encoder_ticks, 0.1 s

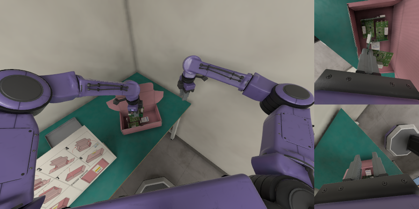R joints 97 47 81 89 -53 -104 -22, 556 -241 1032, 0 0 -100, -99 -10 0, 29. L joints 117 6 41 85 -33 -62 -32, 523 50 956, -1 0 -100, 98 -19 -1, 2. Torso joints 826. Base. Head -9 52. Camera 125 -12 1535, 61 -10 -78, -16 -99 0
3149,2588,2968,3065,1450,866,1798,29,3378,2115,2509,3013,1671,1337,1687,2,826,0,0,2048,1943,2636

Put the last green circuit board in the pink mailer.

3149,2588,2968,3065,1451,867,1798,29,3320,1977,2497,2877,1730,1342,1831,0,826,0,0,2048,1944,2636
